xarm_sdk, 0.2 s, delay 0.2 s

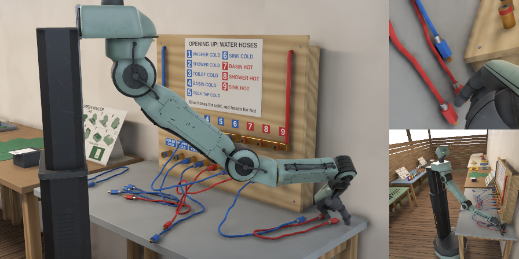R 794 89 30, 51 6 -86, -27 96 -10, 46, tips 21 11 149, 19 101 150, 8 52 89, -14 48 80. Base. Camera -115 -1353 683, 26 95 -20, 96 -26 -1
arm.set_servo_cartesian([793.6, 88.6, 29.9, -173.6, 30.1, -160.9])
arm.set_gripper_position(341)
arm.move_thumb(20.8, 11.0, 149.0)
arm.move_index(19.4, 100.5, 149.6)
arm.move_middle(8.2, 52.1, 89.5)
arm.move_ring(-13.6, 48.4, 79.8)
base.move(0.0, 0.0, 0.0)

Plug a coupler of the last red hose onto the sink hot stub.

arm.set_servo_cartesian([795.6, 75.5, 25.8, -173.2, 29.9, -163.1])
arm.set_gripper_position(348)
arm.move_thumb(20.0, 10.7, 148.9)
arm.move_index(19.4, 102.0, 149.8)
arm.move_middle(8.2, 52.0, 89.0)
arm.move_ring(-13.6, 48.4, 79.9)
base.move(0.2, 0.0, 0.0)
